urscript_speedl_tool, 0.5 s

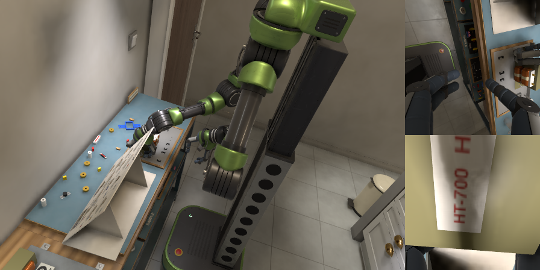R -82 986 1003, -1 100 0, 100 1 -6, 24, tips 0 -24 129, 12 17 130, -12 18 130. L 147 879 943, -33 94 9, -81 -33 48, 43, tips 0 30 145, 12 -30 147, -12 -30 147. Base. Camera 1021, 13 62 77, 98 -21 0

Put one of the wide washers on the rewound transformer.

speedl(in_tool([0.001, -0.001, -0.052, 0.00, 0.00, 0.01]), a=5) # right
rq_move(199) # right
set_thumb([0.000, 0.005, 0.000]) # right
set_index([0.000, 0.003, 0.000]) # right
set_middle([0.000, 0.002, 0.000]) # right
speedl(in_tool([0.000, 0.000, 0.000, 0.00, 0.00, 0.00]), a=5) # left
rq_move(168) # left
set_thumb([0.000, 0.000, 0.000]) # left
set_index([0.000, 0.000, 0.000]) # left
set_middle([0.000, 0.000, 0.000]) # left
set_base([0.000, 0.000, 0.000])
